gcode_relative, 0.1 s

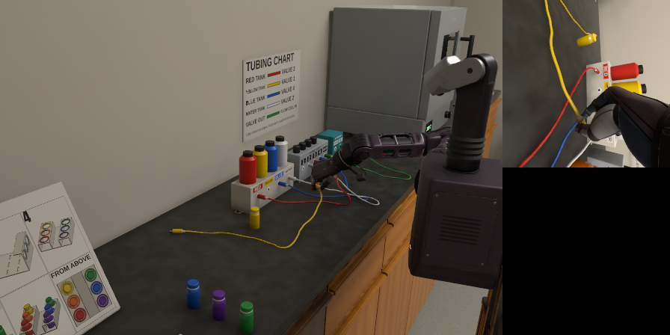R 402 -441 66, 23 -47 -85, 90 44 0, 2, tips 13 29 104, 14 51 106, 5 37 55, -9 35 48, -18 35 44. Base. Camera 158 953 653, 30 -89 -35, -95 -32 1

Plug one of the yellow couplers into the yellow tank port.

G91 G1 X5.4 Y2.0 Z-0.7 A0.1 B0.1 C4.2 S0.0
M100 (thumb) 0.4 1.5 -0.5
M100 (index) 0.4 -1.1 -0.6
